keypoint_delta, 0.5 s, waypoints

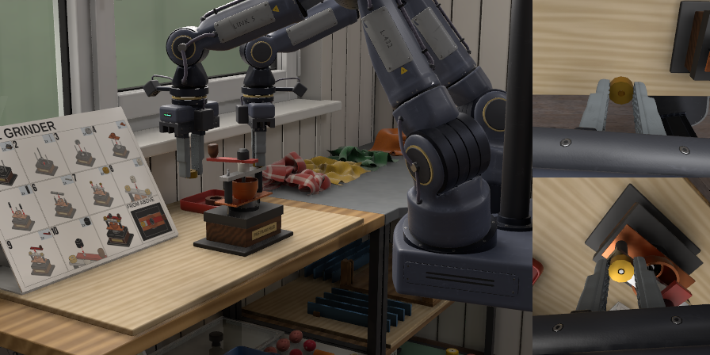R -16 343 1733, 0 100 0, 20 0 -98, 24. L -138 320 1521, 0 100 0, 61 0 79, 22. Base. Camera 520, 0 22 98, 100 0 0

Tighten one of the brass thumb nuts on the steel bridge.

R500501500524499470475499531 L500500500487500483513500518 B500500500
